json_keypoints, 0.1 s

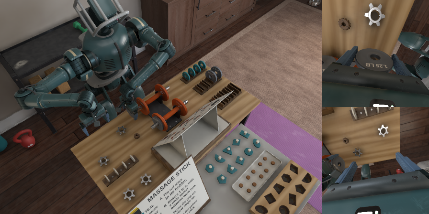R 390 -335 248, -2 0 -100, 0 -100 0, 110. L 336 -114 99, -9 0 -100, -100 0 9, 95. Base. Camera 1085 -508 1216, -46 39 -79, 67 74 -3
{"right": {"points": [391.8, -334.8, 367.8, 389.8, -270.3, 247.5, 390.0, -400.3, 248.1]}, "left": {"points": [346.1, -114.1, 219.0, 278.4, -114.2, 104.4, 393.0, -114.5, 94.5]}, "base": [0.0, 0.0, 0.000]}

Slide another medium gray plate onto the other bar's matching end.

{"right": {"points": [391.3, -334.7, 367.9, 389.4, -270.2, 247.6, 389.5, -400.2, 248.2]}, "left": {"points": [347.4, -112.6, 199.0, 284.7, -112.7, 84.0, 389.4, -113.0, 75.0]}, "base": [-0.1, 0.1, 0.000]}
